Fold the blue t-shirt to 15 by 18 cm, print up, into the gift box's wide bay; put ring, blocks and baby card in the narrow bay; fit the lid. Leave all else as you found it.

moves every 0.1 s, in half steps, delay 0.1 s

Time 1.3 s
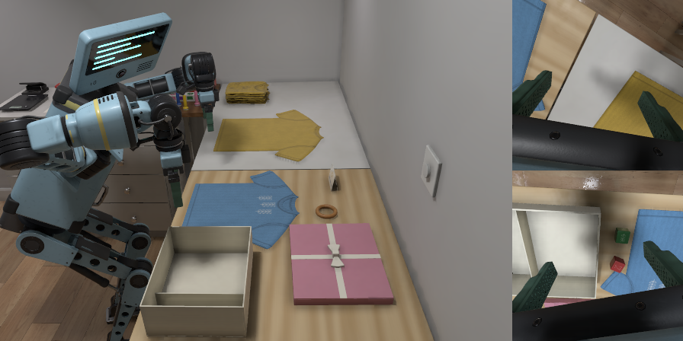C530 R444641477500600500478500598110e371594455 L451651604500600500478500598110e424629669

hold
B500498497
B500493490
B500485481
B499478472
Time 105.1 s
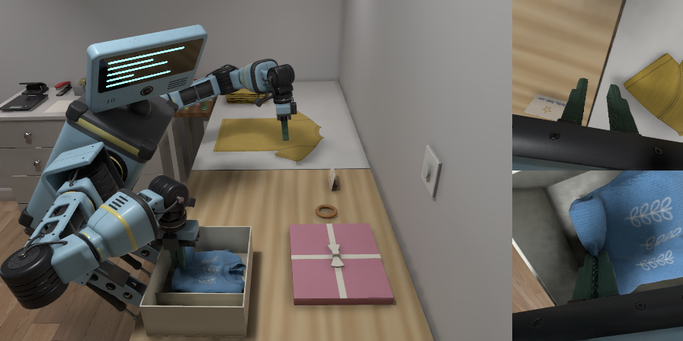C530 R444683454498600500599502487004e389638403 L520660588506599489504510599026e468626651

R500502500
hold
hold
hold
R498506500502500502500
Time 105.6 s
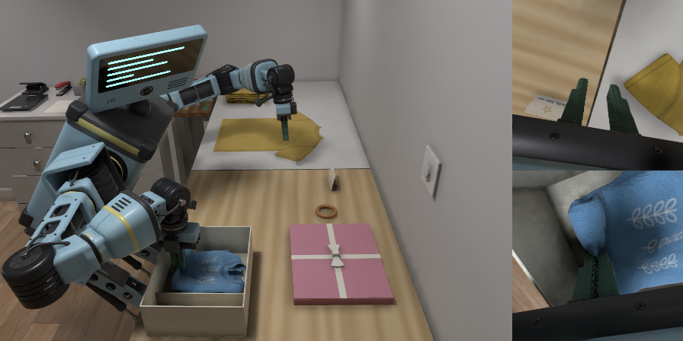C530 R444684454497600500599503487004e389638403 L520660588506599489504510599026e468626651

R498512500501500504500
R498514500501500506500
R498510500499500506500
R500506500
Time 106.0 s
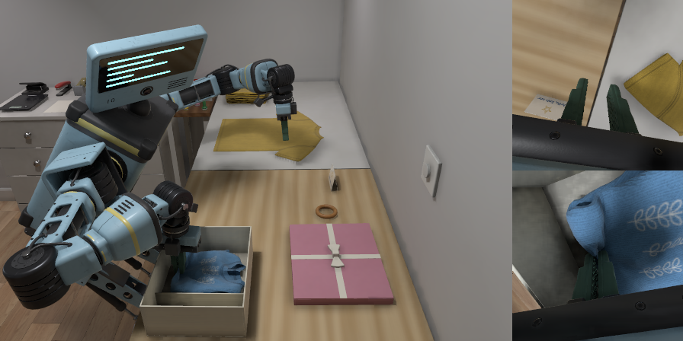C530 R444686454493600500599507487004e390638403 L520660588506599489504510599026e468626651

hold
hold
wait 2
R502500498502500500514
R506498499
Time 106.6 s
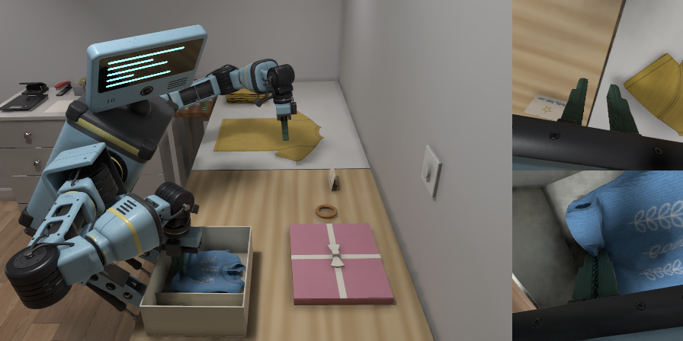C530 R444687454493600501599507487007e391638403 L520660589506599489504510599026e468626651

hold
hold
hold
hold
R500486500
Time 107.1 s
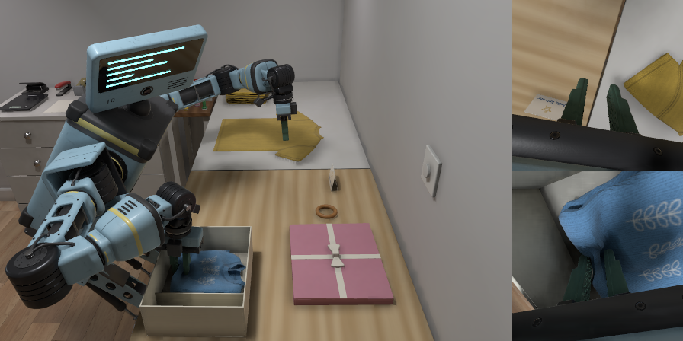C530 R445686454493600501599507487018e391638403 L520660588506599489504510599026e468626651

R502472500498500498500
R504458501499500496500
R506450499499500496500
R510448502499498494500
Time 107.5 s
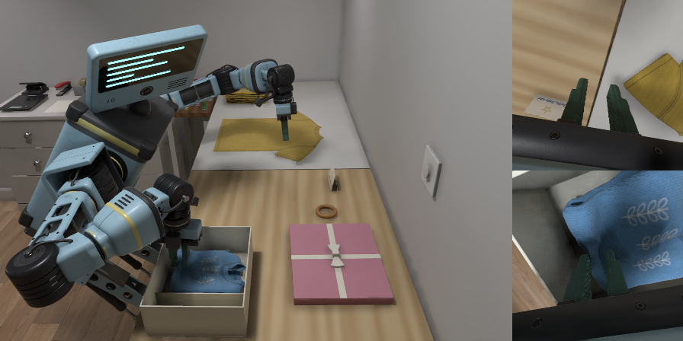C530 R445678454495600500599505487018e392637403 L520660589506599489504510599026e468626651

R513450504499494494500
R523452508499486492500
R532454512500478490500
R538458515499470492500
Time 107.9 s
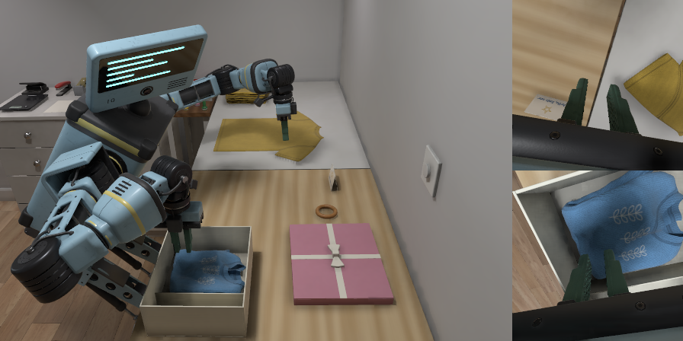C530 R450667456502600500600498497018e397634403 L520660588506599489504510599026e468626651

R542462518497468491500e541476507
R539468519497468493500e539474507
R533474518499468496500e537476511
R529480517498470500500
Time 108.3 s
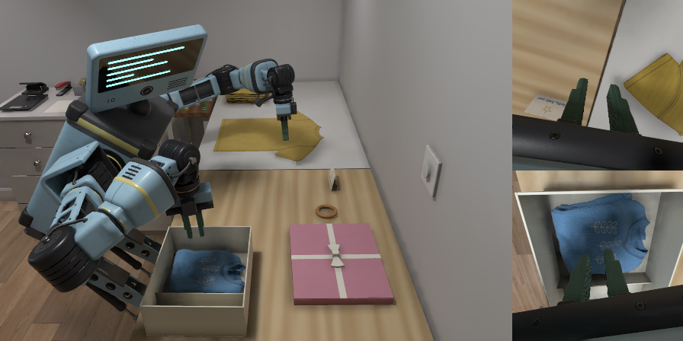C530 R458660460507600499597493521018e406629405 L520660589506599489504510599026e468626651

R527482519498472500500
R527484521498472500500
R524486523498474500500
R522486524498474500500
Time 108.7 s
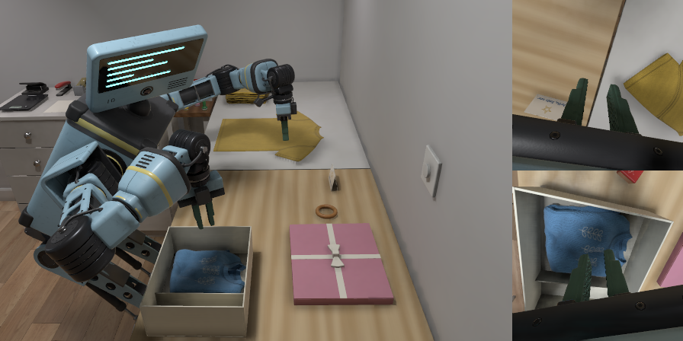C530 R464657464507600499591494541018e414625408 L520660588506599490504510599026e468626651

R522488526500472500500
R521490528498472500500
R521490530498472500500
R519490532498472500500
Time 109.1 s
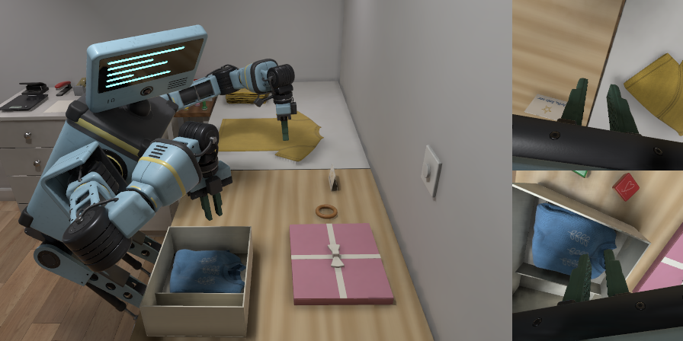C530 R469654471507600499580495560018e422623411 L520660588506599490504510599026e468626651

R519492532498472500500
R516496533498472500500
R514498535498474500500
R511498528500480500500
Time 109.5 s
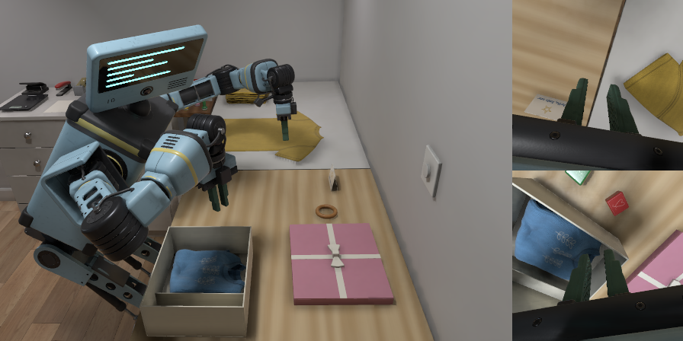C530 R472653478507600499566496575018e429620416 L520660588506599490504510599026e468626651

R509498520500486500500e514490511
R505498509500492500500e507490507
hold
hold
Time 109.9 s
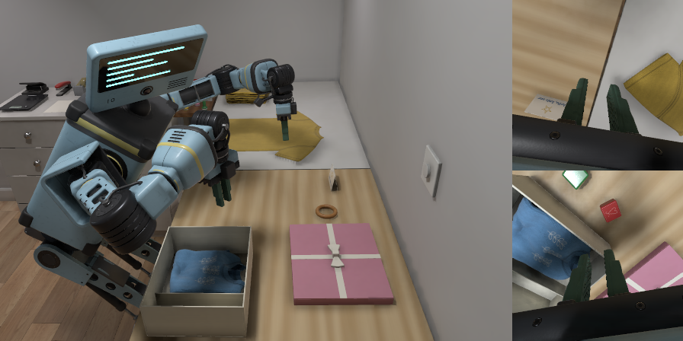C530 R473652480507600500561496579018e431619417 L520660588506599489504510599026e468626651

hold
R518502513500494500540
R537502529498488500540
R559504543498482498540
R572506551499480496540
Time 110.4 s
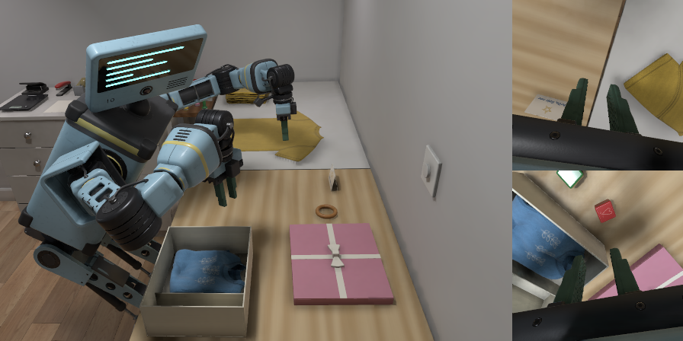C530 R479653485508600499556496583047e438618422 L520660588506599490504510599026e468626651

R578508554497478495538
R576510552497478495500e555490557
R574512550498478498500
R575512546499480496500
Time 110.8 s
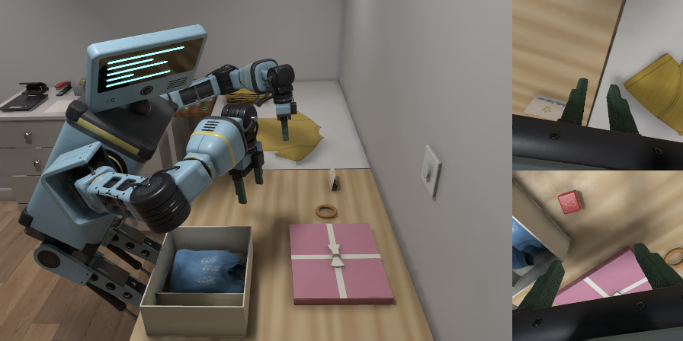C530 R495655496510600499541497591092e451617435 L520660589506599490504510599026e468626651

R575516544499482496500
R576518542499482496500
R574518540497482495500
R573520535497482495500
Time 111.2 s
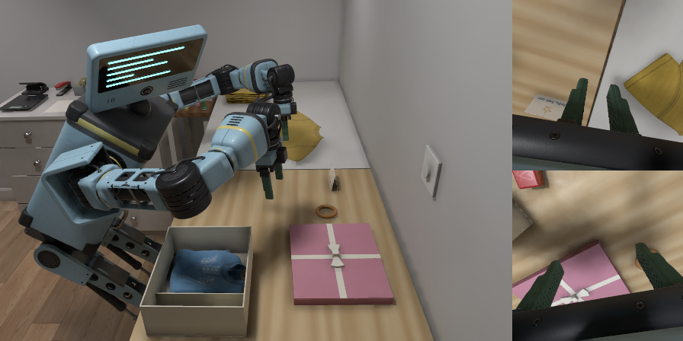C530 R511658506512599499528497596092e460619448 L520660588506599490504510599026e468626651

R571526533499484496500e531508556
R572530531499484496500e527510556
R572538529497484495500e528520560
R570548527497486495500e526526559
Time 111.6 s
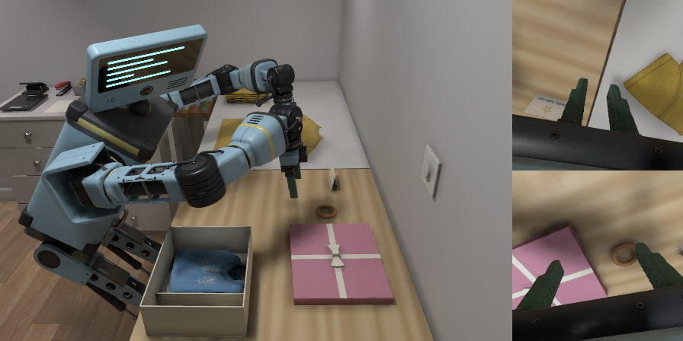C530 R527664513514599499516498599092e467622461 L520660588506599490504510599026e468626651

R569556524499488496500e522530559
R565558522499488496500e520530560
R552550517499490496500
R537536511498494498500
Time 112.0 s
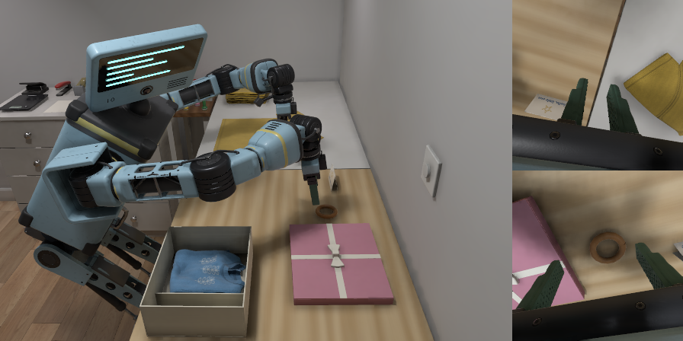C530 R541676518516599499506500600092e471628474 L520660588506599489504510599026e468626651

R520516504
hold
R500500500
hold
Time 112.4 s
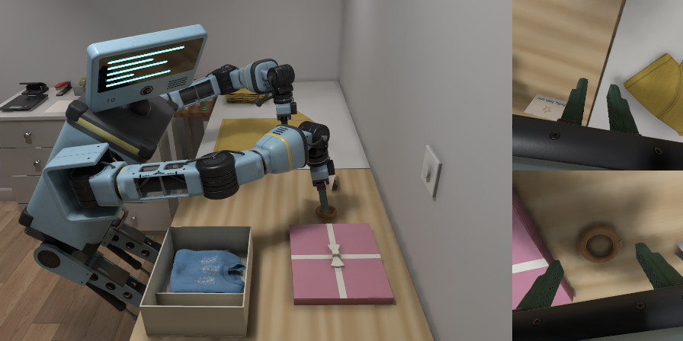C530 R544679519517599499504500600092e471630477 L520660588506599489504510599026e468626651

R502504500
R506518499
R510534502500498498500
R514544502
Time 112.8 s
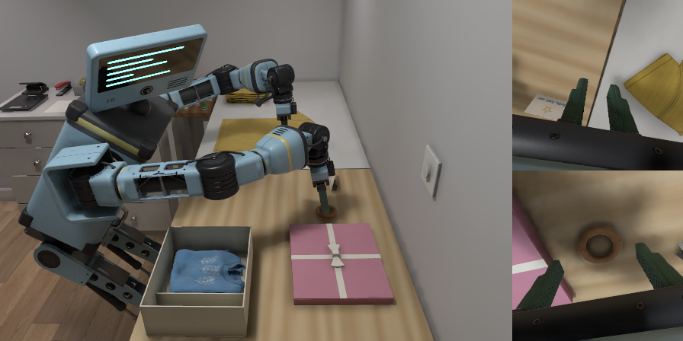C530 R545682519517599499504500600092e472632477 L520660588506599489504510599026e468626651

R514542502
R508524501
hold
R500500500
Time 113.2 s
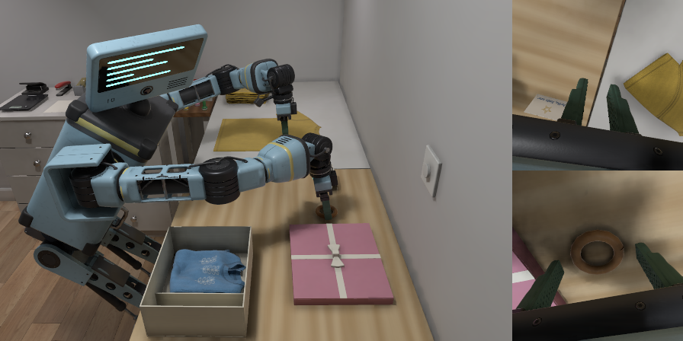C530 R547689520518598499504500600092e472635479 L520660589506599489504510599026e468626651

hold
hold
R500504500
R500506500
R500508500
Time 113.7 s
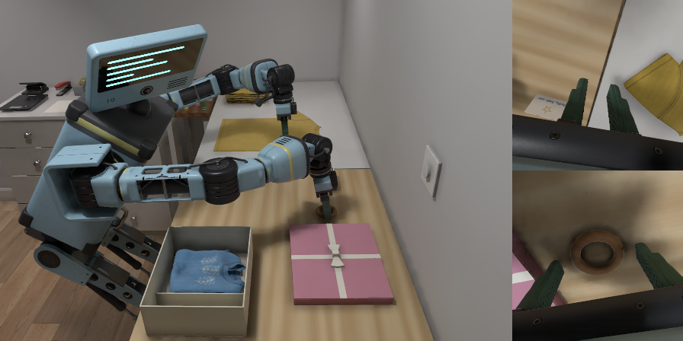C530 R547689520518598499504500600092e472636479 L520660588506599489504510599026e468626651

R500508500500502500500
R500508500
R500508500
hold
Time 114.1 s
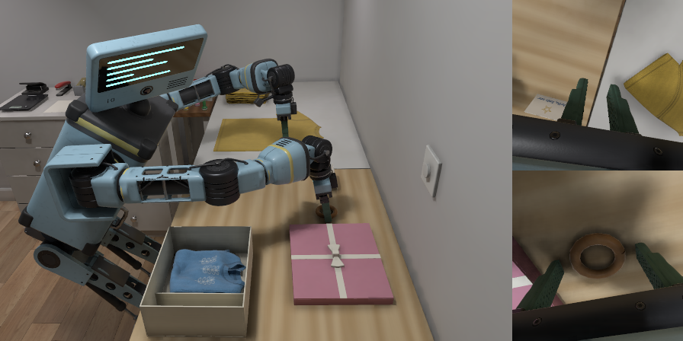C530 R547691520518598499505500600092e472636479 L520660588506599489504510599026e468626651

hold
hold
R500500500500500500496
hold
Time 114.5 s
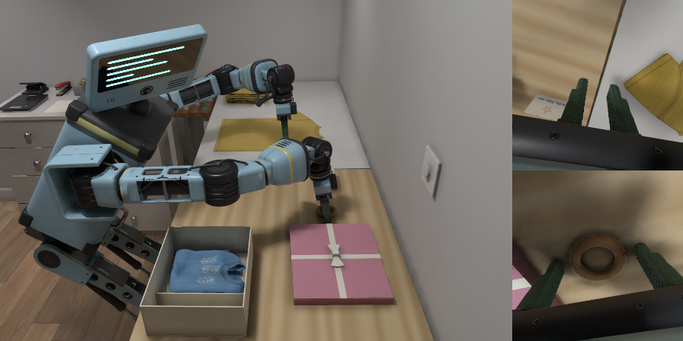C530 R547691520518598499505500600088e472637479 L520660588506599489504510599026e468626651

R500500500500500500496
hold
R500500500500500500496
hold
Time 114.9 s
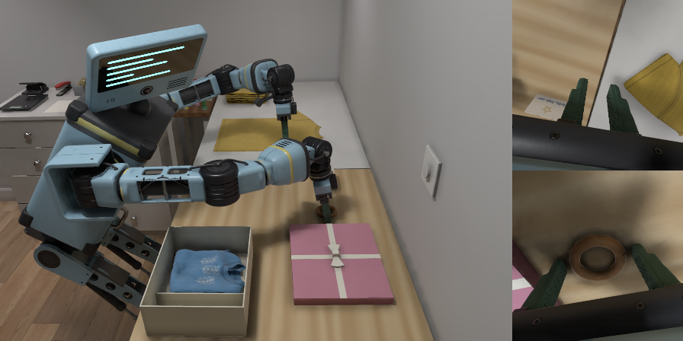C530 R547691520518598499505500600080e472637479 L520660588506599489504510599026e468626651

R500500500500500500496
hold
R500500500500500500496
hold
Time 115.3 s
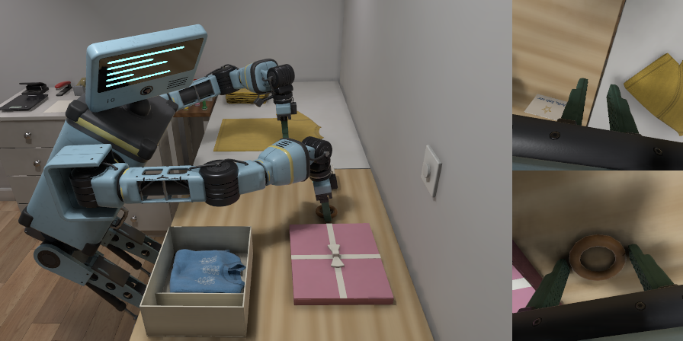C530 R547691520518598499505500600072e472637479 L520660588506599489504510599026e468626651

R500500500500500500496
hold
R500500500500500500496
hold
R500500500500500500496
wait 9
R498482500
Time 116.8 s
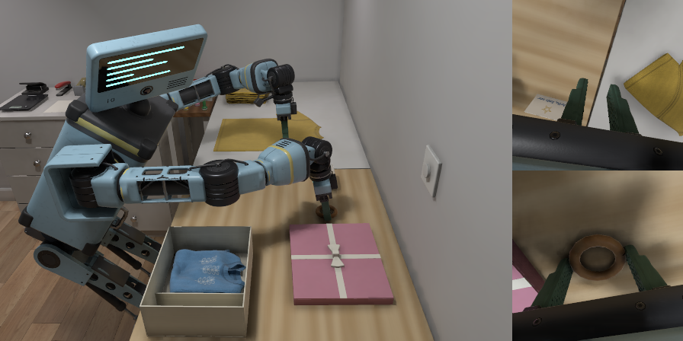C530 R547691520518598499505500600067e472637479 L520660588506599489504510599026e468626651

R496462497
R491444492500500502500
R486438487
R483440479500504500500e493460470
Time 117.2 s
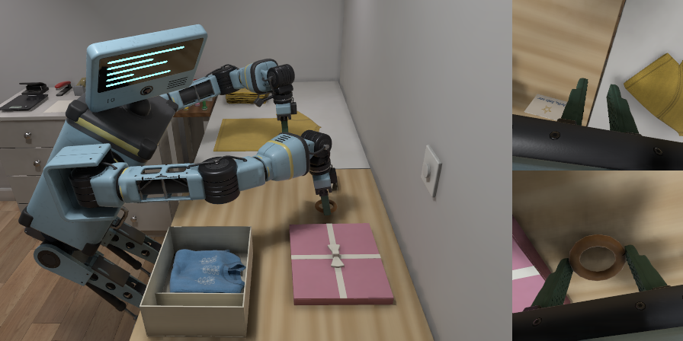C530 R546682519517599499504500600067e472631477 L520660589506599489504510599026e468626651

R479448472500508500500
R472452461500516500500
R468452454502522500500
R463456447500526502500
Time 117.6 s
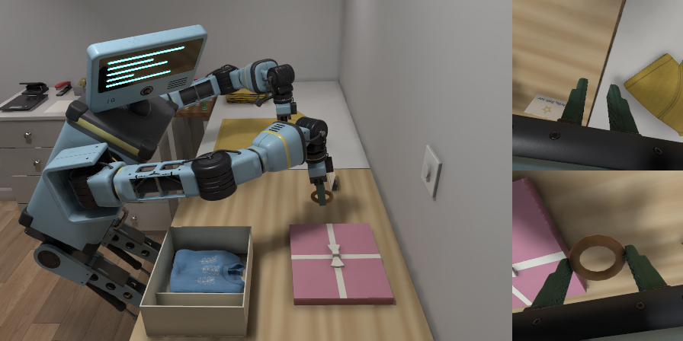C530 R541671512518598498513500599067e469624466 L520660589506599489504510599026e468626651

R460458440500530502500
R459462436500534500500
R457466433500536500500e470478440
R455472433500534502500e466480441
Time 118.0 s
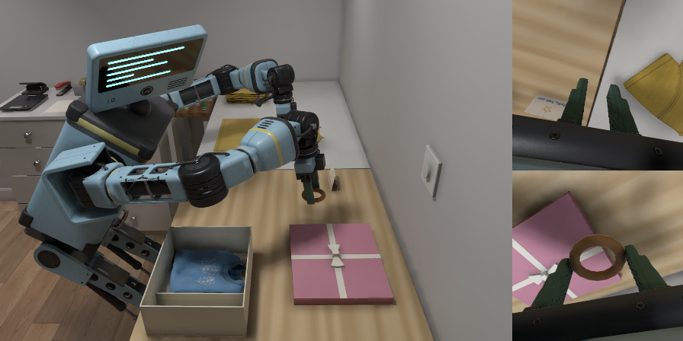C530 R532662498517598494536500593067e463620452 L520660589506599489504510599026e468626651

R455476433500534502500e465486443
R457484435500532502500e465496445
R456490437500530500500e465498447
R456496439500528500500e462498449
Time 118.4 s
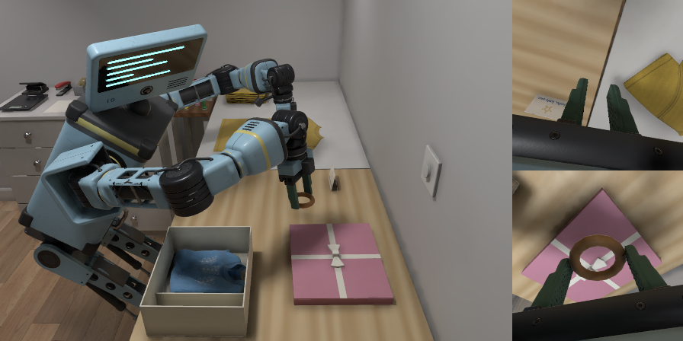C530 R522658484514599490558500582067e455618440 L520660588506599489504510599026e468626651

R456494441500526500500
R456498439500526502500
R456498439500526502500
R454498437500526500500
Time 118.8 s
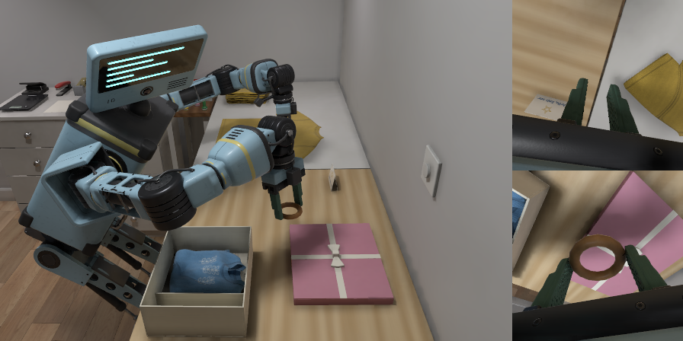C530 R513657471512599487573500568067e447619429 L520660589506599489504510599026e468626651

R452496437500526500500
R450498436500526502500
R452498437500526502500e448504460
R452498437500526500500e446504462
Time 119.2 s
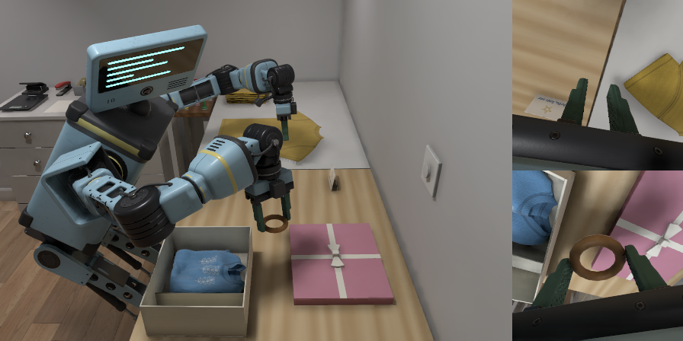C530 R502657457509599485585500553067e436621420 L520660588506599489504510599026e468626651

R450498438500524500500e445508464
R450500440500524500500
R450498440500524502500
R451498443500524502500
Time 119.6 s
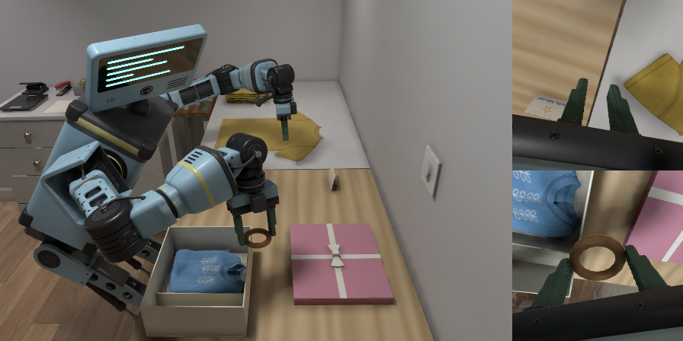C530 R492656443506599484593500536067e424623412 L520660588506599489504510599026e468626651

R451498445500524500500
R453500447498524500500
R452500449498524500500
R454502453500524500500
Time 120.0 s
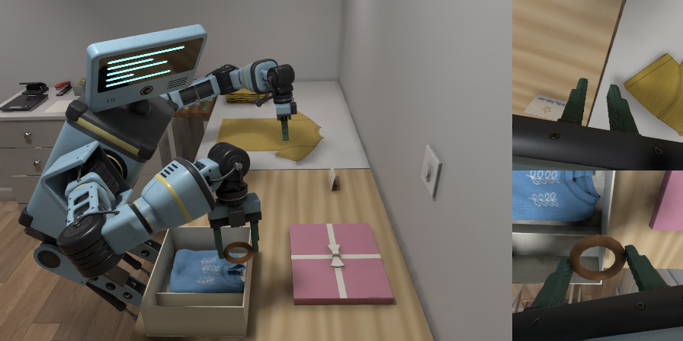C530 R481656431503598483598500518067e413627407 L520660588506599489504510599026e468626651

R453508457500522502500
R454528461500520502500
R457544466500520500500
R466544474500516500500
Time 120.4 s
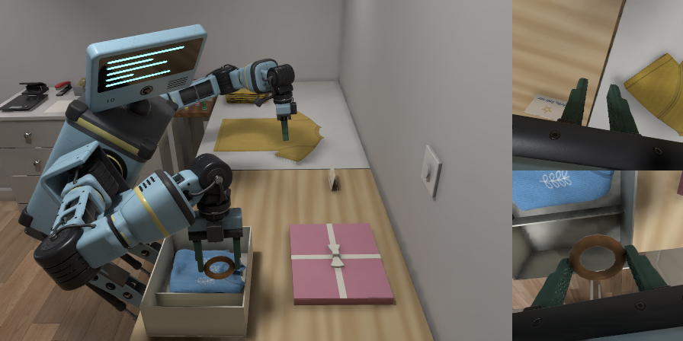C530 R471660422500598483600500502067e403632404 L520660589506599489504510599026e468626651

R477532482500510500500
R489516492
hold
R500500500
